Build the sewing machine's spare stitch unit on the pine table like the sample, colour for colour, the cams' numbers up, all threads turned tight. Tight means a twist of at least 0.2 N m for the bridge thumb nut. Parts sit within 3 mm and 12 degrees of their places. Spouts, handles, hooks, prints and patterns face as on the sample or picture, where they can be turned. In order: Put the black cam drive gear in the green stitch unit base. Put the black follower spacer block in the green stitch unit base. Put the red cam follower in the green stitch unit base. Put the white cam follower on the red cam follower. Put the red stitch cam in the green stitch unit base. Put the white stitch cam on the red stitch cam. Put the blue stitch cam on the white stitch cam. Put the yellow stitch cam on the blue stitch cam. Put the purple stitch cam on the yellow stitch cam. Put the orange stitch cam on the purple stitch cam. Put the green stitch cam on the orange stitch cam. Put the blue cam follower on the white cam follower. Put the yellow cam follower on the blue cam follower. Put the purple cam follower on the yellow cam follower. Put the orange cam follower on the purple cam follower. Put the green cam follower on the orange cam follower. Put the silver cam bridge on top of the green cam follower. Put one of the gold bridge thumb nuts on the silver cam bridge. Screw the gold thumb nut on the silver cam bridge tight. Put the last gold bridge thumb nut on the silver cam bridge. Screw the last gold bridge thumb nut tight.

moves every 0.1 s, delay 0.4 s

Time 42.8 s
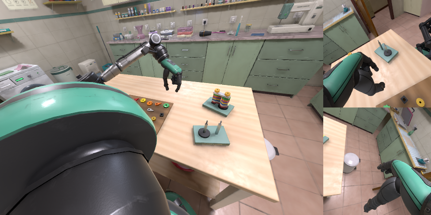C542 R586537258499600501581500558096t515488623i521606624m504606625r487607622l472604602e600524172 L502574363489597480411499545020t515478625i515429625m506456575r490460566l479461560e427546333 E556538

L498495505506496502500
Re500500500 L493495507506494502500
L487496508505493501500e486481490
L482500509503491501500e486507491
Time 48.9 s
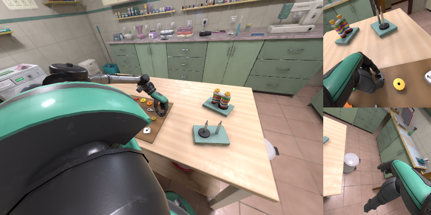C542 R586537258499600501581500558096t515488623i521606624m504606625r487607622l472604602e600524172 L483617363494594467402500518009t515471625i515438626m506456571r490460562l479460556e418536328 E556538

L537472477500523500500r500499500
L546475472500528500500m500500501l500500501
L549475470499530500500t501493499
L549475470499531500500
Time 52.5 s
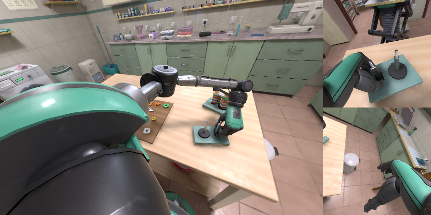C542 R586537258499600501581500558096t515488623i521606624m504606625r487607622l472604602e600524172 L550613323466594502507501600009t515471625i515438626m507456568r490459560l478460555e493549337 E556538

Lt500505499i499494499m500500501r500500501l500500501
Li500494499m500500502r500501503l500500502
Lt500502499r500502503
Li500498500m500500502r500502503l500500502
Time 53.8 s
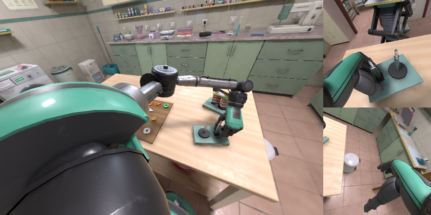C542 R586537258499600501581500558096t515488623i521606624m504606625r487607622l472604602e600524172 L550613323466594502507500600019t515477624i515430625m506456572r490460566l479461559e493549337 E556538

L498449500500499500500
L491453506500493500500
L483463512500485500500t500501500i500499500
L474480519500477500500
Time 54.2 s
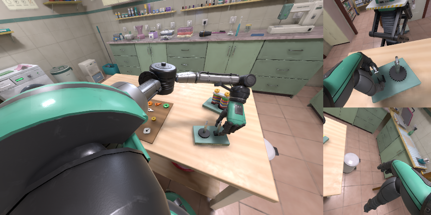C542 R586537258499600501581500558096t515488623i521606624m504606625r487607622l472604602e600524172 L550605323466594502507500600019t515477624i515430625m506456574r490460566l479461559e492547338 E556538

L469493522500473500500
L467500524499471500500e443497506
L468501523500471499500
L467503523500471499500
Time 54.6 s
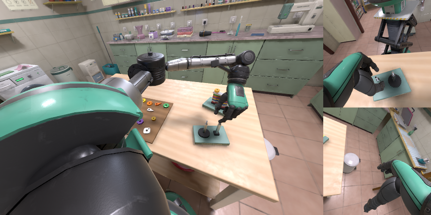C542 R586537258499600501581500558096t515488623i521606624m504606625r487607622l472604602e600524172 L545587327467594498493500600019t515477624i515429625m506456574r490460566l479461559e483539342 E556538

L467506523500470500500
L467507523500470500500
L467507523501471499500
L466507523501471499500
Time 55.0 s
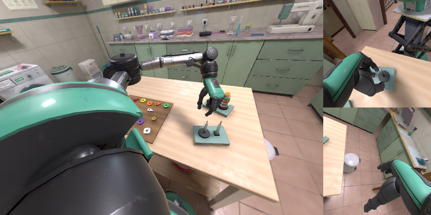C542 R586537258499600501581500558096t515488623i521606624m504606625r487607622l472604602e600524172 L531587336472595485452500588020t515478624i515429625m506456574r490460566l479461559e460538344 E556538

L466507522500471500500
L467507522500471500500
L467507522501471500500
L466507522501471500500e466497474
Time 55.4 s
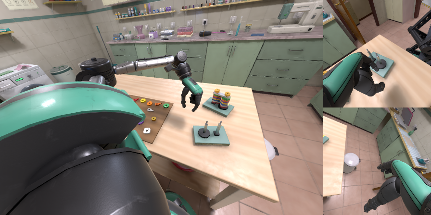C542 R586537258499600501581500558096t515488623i521606624m504606625r487607622l472604602e600524172 L517590345482595475419500558020t515478624i515429625m506456574r490460566l479461559e437537339 E556538

L466507521501471500500e467498471
L467507521501471500500
L467507522501471500500
L466508521501472500500
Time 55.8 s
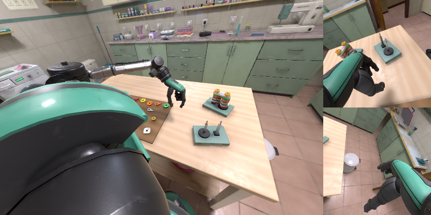C542 R586537258499600501581500558096t515488623i521606624m504606625r487607622l472604602e600524172 L503593355494595470402500518020t515478624i515429625m506456574r490460566l479461559e419535329 E556538

L467507521501471500500
L467507521501471501500
L467507521501471501500
L467507521501471500500
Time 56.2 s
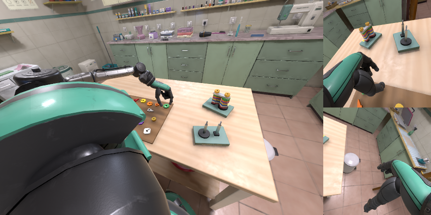C542 R586538258499600501581500558096t515488623i521606624m504606625r487607622l472604602e601524172 L489597364508595471403500475020t515478624i515429625m506456574r490460566l479461559e407534317 E556538

L467507520501471500500
L467507520501471501500
L468507521501471501500
L468507521500471501500
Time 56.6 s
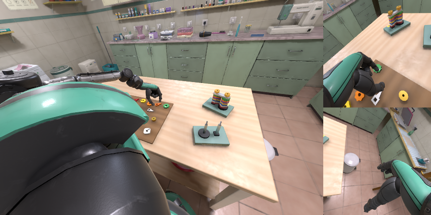C542 R586538258499600501581500558096t515488623i521606624m504606625r487607622l472604602e600524172 L475600373518596478423500436020t515478624i515429625m506456574r490460566l479461559e400530306 E556538

L468507520500471501500
L472506518500475501500e519465512
L478505515501479501500e521471514
L480506514500480501500e513486510
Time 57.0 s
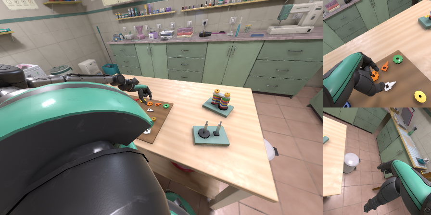C542 R586538258499600501581500558096t515488623i521606624m504606625r487607622l472604602e601524172 L461603382525596488457500410020t515478624i515429625m506456574r490460566l479461559e399523301 E556538

L477506515500477500500e497508502
L471507519500472500500e488524497
L470506521501471500500
L472507520500473501500
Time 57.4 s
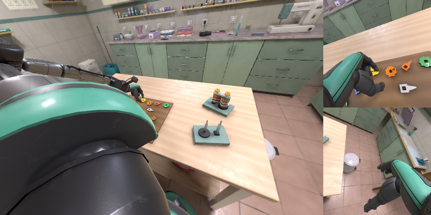C542 R586537258499600501581500558096t515488623i521606624m504606625r487607622l472604602e600524172 L450605390526596498491500400020t515478624i515429625m506456574r490460566l479461559e405509305 E556538

L477505517500477501500
L482504512500482501500
L490502506500490501500
hold
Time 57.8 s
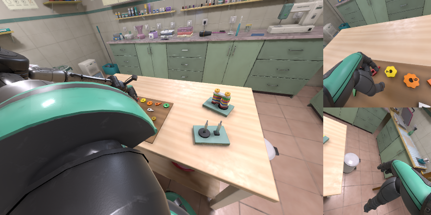C542 R586537258499600501581500558096t515488623i521606624m504606625r487607622l472604602e601524172 L438608398526596508529500404020t515478624i515429625m506456574r490460566l479461559e403515305 E556538

hold
L501500500
L501501501
L500506506
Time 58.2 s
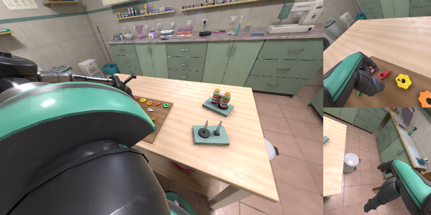C542 R586537258499600501581500558096t515488623i521606624m504606625r487607622l472604602e600524172 L431610402522597513549500413020t515478624i515429625m506456574r490460566l479461559e403519307 E556538

L499511510500499500500
L499514508
L500514504
L500510501
L499506500
